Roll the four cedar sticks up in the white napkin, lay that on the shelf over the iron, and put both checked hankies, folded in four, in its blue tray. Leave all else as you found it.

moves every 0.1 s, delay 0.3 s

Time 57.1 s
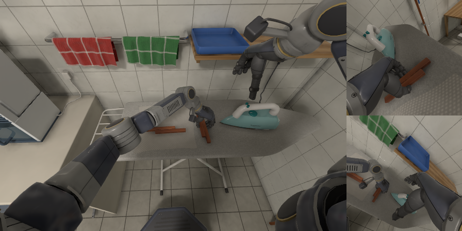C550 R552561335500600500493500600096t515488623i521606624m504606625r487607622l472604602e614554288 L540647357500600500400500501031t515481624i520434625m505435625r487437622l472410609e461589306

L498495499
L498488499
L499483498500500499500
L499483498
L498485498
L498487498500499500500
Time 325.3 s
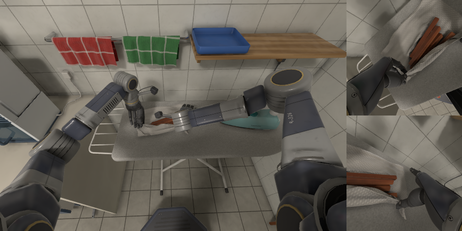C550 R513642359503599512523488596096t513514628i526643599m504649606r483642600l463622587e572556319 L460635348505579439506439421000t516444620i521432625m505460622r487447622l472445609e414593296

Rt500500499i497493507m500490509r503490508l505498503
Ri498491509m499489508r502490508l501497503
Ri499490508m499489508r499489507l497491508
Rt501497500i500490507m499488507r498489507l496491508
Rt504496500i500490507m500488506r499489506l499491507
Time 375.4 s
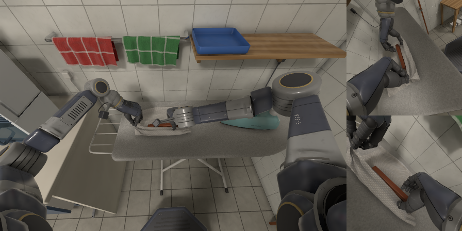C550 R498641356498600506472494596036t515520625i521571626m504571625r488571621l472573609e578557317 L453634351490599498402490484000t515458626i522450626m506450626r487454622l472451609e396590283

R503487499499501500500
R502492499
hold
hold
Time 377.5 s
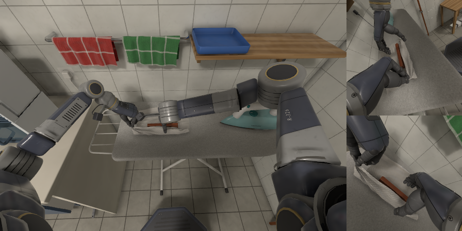C550 R488633352500600501483499599080t515499625i521594626m504594625r488595622l472595607e567553320 L449634350493600498402492483000t515458626i522450626m506450626r487454622l472451609e394590280

R499500498
R499502498500501500500 L500500499501500499500
R500504498
R500507498 L501499498500500500500
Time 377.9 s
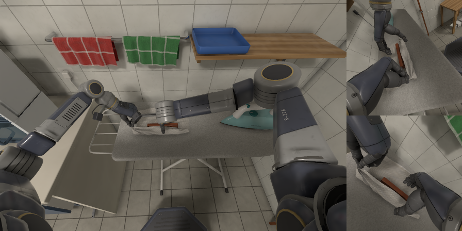C550 R486633351500600500486500599080t515499625i521594626m504594625r488595622l472595607e564553321 L449634350493600498402492484000t515458626i522450626m506450626r487454622l472451609e394590280

R500509498500501500500
R500512499
R500514499
R501515498
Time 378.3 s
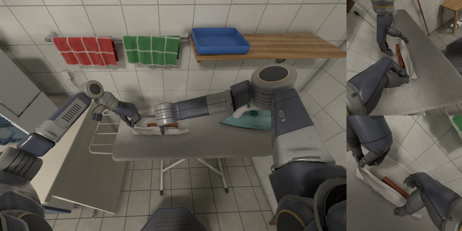C550 R486636351500600500487500599080t515499625i521594626m504594625r488595622l472595607e563555321 L449634349493600499402493484000t515458626i522450626m506450626r487454622l472451609e394591280

R501514498
R500508499
hold
hold
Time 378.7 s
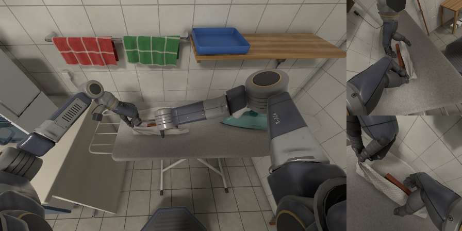C550 R486643350500600500488500599080t515499625i521594626m504594625r488595622l472595607e562558321 L449634349493600499402493484000t515458626i522450626m506450626r487454622l472451609e394591280

R501499497
R501499496
R502499496
R502500495
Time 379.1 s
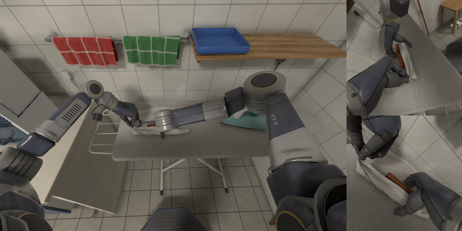C550 R486644350500600500488500599080t515499625i521594626m504594625r488595622l472595607e561560321 L449634349493600499402493484000t515458626i522450626m506450626r487454622l472451609e394591280

R501500495
R501499495
R501499495
R501499495
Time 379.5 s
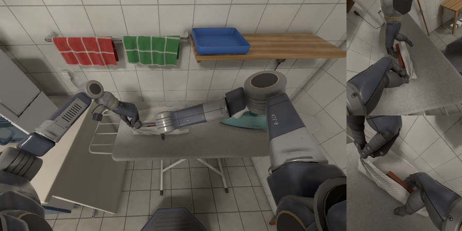C550 R486644349500600500488500599080t515499625i521594626m504594625r488595622l472595607e561560321 L449634349493600499402493484000t515458626i522450626m506450626r487454622l472451609e394591280

R501500495i500499500
R501499496500499500500
R501499495
R501499495
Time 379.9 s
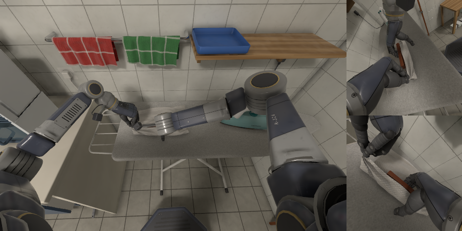C550 R486644347500600500488500599080t515499625i521595626m504594625r488595622l472595607e561560321 L449634349493600499402493484000t515458626i522450626m506450626r487454622l472451609e394591280

R501500495
R501500496i500498500
R501499497
R501499498
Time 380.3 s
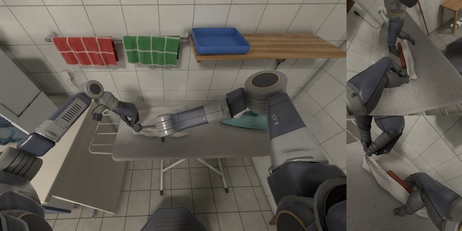C550 R486644345500600500487500599080t515499625i521595625m504594625r488595622l472595607e562559321 L449634349493600499402493484000t515458626i522450626m506450626r487454622l472451609e394591280

hold
hold
hold
R500499504 L500500501
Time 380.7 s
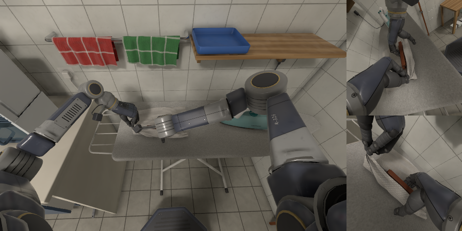C550 R486644345500600500487500599080t515499625i521594625m504594625r488595622l472595607e562559321 L449634349493600499402493484000t515458626i522450626m506450626r487454622l472451609e394591280

R500499509 L500501503
R500499510i500501500 L501501503500500499500
R500499509 L501501503
R500498507 L501502503501500499500
R500498505 L501502502501500499500
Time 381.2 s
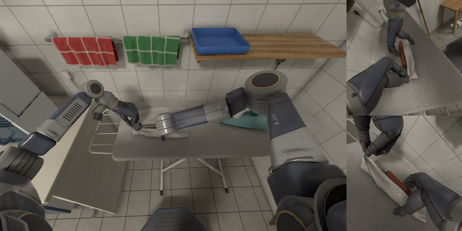C550 R486644348500600500487500599080t515499625i521593625m504594625r488595622l472595607e562559321 L449635351493600499402493484000t515458626i522450626m506450626r487454622l472451609e395591281

R501496503 L500502502
R501494502 L500502502500500499500
R501491501 L501503502
R502487501 L502503502
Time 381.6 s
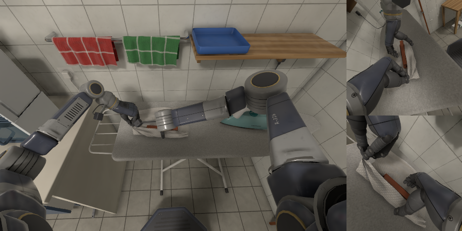C550 R486643351500600500487500599080t515499625i521594625m504594625r488595622l472595607e561559321 L449636352495600499401495483000t515458626i522450626m506450626r487454622l472451609e396591281

R502485500 L501503502500500499500
R502485500 L501503501
R502487500 L502503501501500499500
R502489500 L502503502
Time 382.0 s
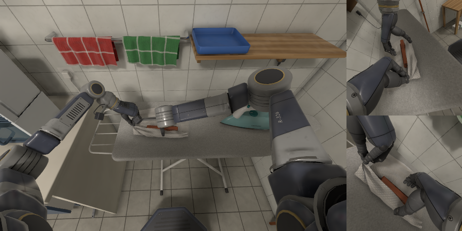C550 R486639352500600500487500599080t515499625i521594625m504594625r488595622l472595607e562557321 L449638354496600499401496483000t515458626i522450626m506450626r487454622l472451609e397592282

R503490501500499500500 L502504502
R505492502500498500500 L502504501500500499500
R509493503500497500500 L502504501
R512494503e515498497 L503504501500500499500
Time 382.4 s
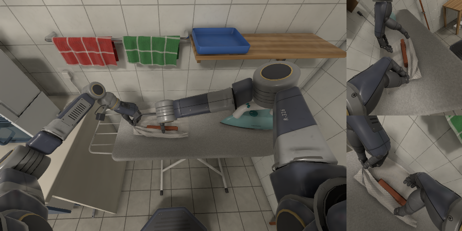C550 R487633352500600500487500599080t515499625i521594625m504594625r488595622l472595607e564553321 L450639355498600500401498483000t515458626i522450626m506450626r487454622l472451609e398593282

R513494503500498500500e514501497 L503505501
R513495503500498500500e512498497 L503505501501500499500
R509497501
L501500499500500500500
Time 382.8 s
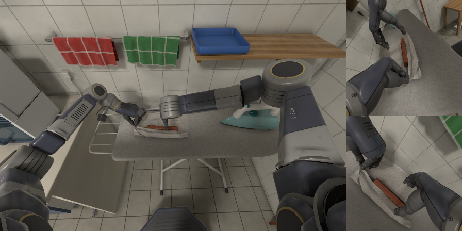C550 R491631354500600500484500599080t515499625i521594625m504594625r488595622l472595607e568551320 L451642356500600499401499483000t515458626i522450626m506450626r487454622l472451609e399594283

hold
hold
L500500499t503470487i498515493m499507496r500497500l500498500
Lt502490496i499500499m498495499r500492500l498491501
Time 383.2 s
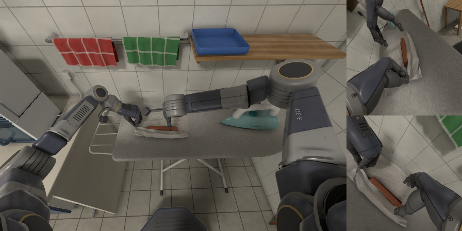C550 R493630355500600500482500598080t515499625i521594625m504594625r488595622l472595607e572551319 L451644356500600500401500484000t515458626i522450626m506450626r487454622l472451609e399595283

L501500498t501514499i500483500m499485500r499477501l499480501
L501500499t502520500i501479501m500482500r499476500l500479500
Lt501526499i500480499m500485499r500483500
L500498500t500514499i500490499m500489499r501493499l501492499
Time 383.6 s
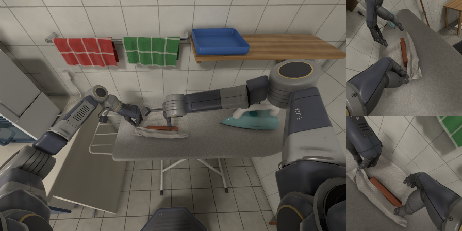C550 R493630355500600500482500598080t515499625i521594625m504594625r488595622l472595607e572551319 L451644356500600500401500484000t514457625i520447626m504447625r487448622l471445610e400595283

Lt500505499i500497499m500494500l501495499
L501498500
Lr500499500
L501498499
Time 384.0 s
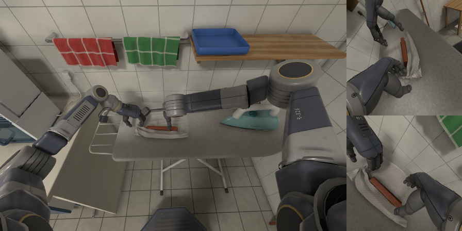C550 R493630355500600500482500598080t515499625i521594625m504594625r488595622l472595607e572551319 L451644356500600500401500483038t515481624i521426625m504428625r487427622l472426609e400595283

Lt500499500
hold
hold
hold
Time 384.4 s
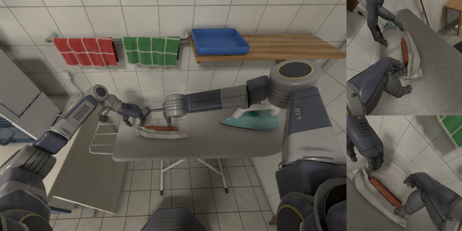C550 R493630355500600500482500598080t515499625i521594625m504594625r488595622l472595607e572551319 L451643357500600500401500484039t515480624i521426625m504427625r487426622l472424609e400594283

R504500505t500503500i500496500m500496500r500496500l500496501 L500493500500496500500
R508500510501500500500t500511500i500488500m500488500r500488500l500489502 L500486501500493500500
R510499511501501500500i500488500m500488500r500488500 L500483502500492500500
R510499511t500510500i500489500m500488500r500488500l500486501 L501484503500492500500
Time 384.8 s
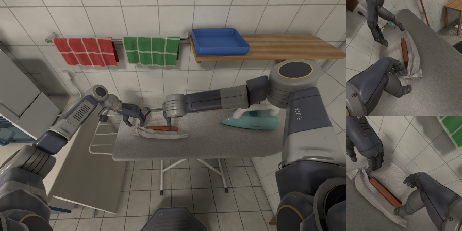C550 R493630355500600500482500598080t515499625i521594625m504594625r488595622l472595607e572551319 L451643357500600500402500483038t515480624i521426625m504427625r487426622l472424609e400594283

R510499512500501500500t500509500i500489500m500489500r500489500l500494500 L501486503500491500500
R509500512t500509500i500495500m500495500r500495500l500494500 L500488503500491500500e495495501
R508500511501501500500t500508500i500495500m500496500r500496500l500497500 L500491504500492500500e495494501
R508499510t500503499i500497499m500498499 L500494505500491500500
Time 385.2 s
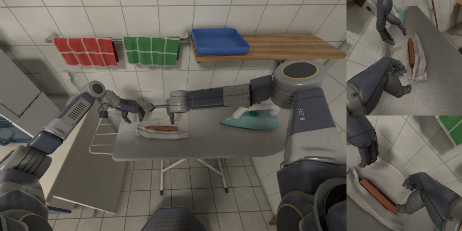C550 R497630361500600500483500599054t515511625i521580626m504579625r488580622l472580609e574551318 L451636358500600500404500470038t515480624i521426625m504427625r487426622l472424609e398593282

R508498510501501501500t500501500i500498500m500498500 L500495505501488500500
R507499510t500504499i500498500 L501497506501485500500
R507500510500501500500t501510499i500495500m500498500 L501498507500484500500
R506500510500501500500t500501500i500501500m500501500 L501498509500483500500
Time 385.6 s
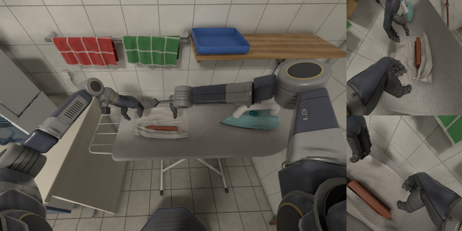C550 R501630366500600501484499599039t515519624i521573625m504574625r488574622l472576609e576550317 L451632361500600500410500457038t515480624i521426625m504427625r487426622l472424609e396590282

R506499510501501500500i500502500m500501500 L501498510500483500500
R506499509501501500500m500501500 L502499510500483500500
R505500509500501500500 L502498511500483501500e502495506
R504500509500501500500t500499500 L503498511500484500500e502494507
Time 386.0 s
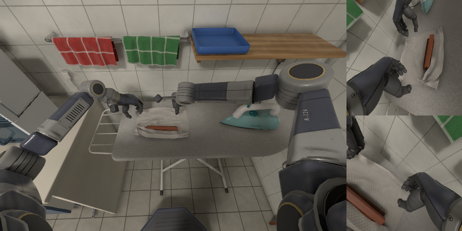C550 R504630371500600501486499599033t515524624i521571625m504573625r488574622l472576609e577551317 L451631365501600500424500435038t515480624i521426625m504427625r487426622l472424609e395591281

R504501509501501500500 L503498510501484500500
R504502509501501500500 L502499509501483500500
R504502508 L502499509500483500500
R504503508500501500500 L502500508500484500500
